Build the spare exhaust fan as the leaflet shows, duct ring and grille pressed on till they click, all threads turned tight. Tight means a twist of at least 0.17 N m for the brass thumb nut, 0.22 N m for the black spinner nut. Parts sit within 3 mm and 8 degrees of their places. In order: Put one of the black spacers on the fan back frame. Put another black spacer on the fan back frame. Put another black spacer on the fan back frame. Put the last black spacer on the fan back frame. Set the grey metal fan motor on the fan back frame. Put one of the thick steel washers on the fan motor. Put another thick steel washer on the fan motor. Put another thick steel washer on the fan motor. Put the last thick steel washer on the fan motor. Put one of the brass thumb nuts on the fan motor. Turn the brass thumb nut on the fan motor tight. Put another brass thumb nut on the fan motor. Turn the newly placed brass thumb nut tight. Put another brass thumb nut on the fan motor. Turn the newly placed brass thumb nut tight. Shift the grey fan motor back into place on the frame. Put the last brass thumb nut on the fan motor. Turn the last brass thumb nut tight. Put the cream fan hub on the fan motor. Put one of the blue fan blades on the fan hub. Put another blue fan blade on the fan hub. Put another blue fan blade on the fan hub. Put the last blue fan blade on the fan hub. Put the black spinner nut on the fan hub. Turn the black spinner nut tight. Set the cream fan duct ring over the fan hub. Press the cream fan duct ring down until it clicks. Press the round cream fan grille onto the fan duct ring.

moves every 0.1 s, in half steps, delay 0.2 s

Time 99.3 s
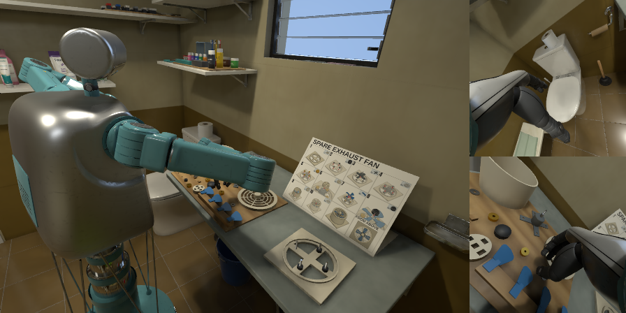C525 R494634471500600500569500572025t515527624i524566626m506567625e521575392 L369616558500600500472500404095t515512623i521394624m504394625e301534512

R401510583502450501500e472510590
R401510583501450502500e467508586
R402512581499450502500e461506585
R407512579502452501500e456504579
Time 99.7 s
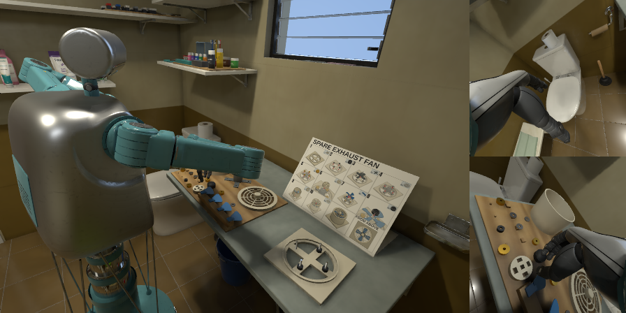C525 R473636488501600500538500593025t515527624i524566626m506567625e516577411 L369617558500600500472500404095t515512623i521394624m504394625e301534512

R414512572502456501500e456504571
R436508553502468501500e465502553
R460506535502480501500
R483502516
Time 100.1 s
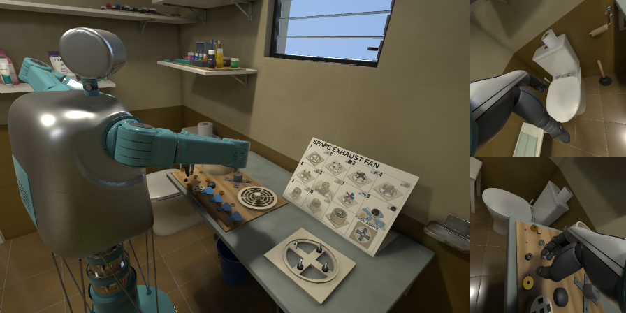C525 R454638504501600500505500600025t515527624i524566626m506567625e507578429 L369617558500600500472500404095t515512623i521394624m504394625e301534512

R497500505499498502500
hold
hold
hold
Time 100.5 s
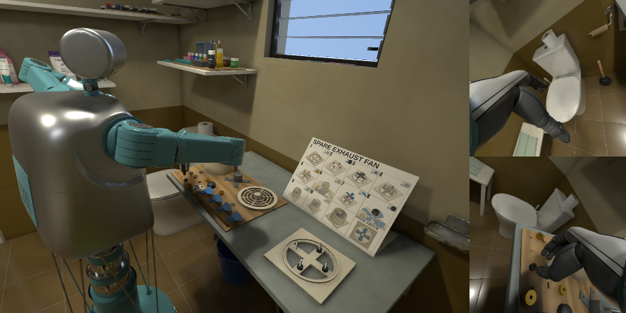C525 R450639507500600500499500600025t515527624i524566626m506567625e503578433 L369616558500600500472500404095t515512623i521394624m504394625e301534512

R500514500
R502528501
R502540501
R502542501t500503500i500496500m500497500
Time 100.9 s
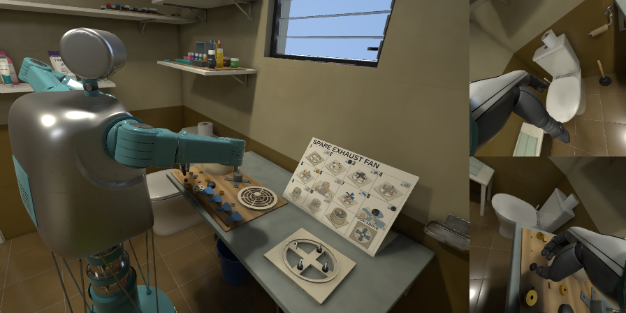C525 R450641507500600500499500600025t515527624i524566626m506567625e503579433 L369616558500600500472500404095t515512623i521394624m504394625e301533512

R500538500t500505500i500494500m500495500
R502530501t500505500i500494500m500495500
R500518500t500504500i500494500m500495500
Rt500504500i500494500m500495500
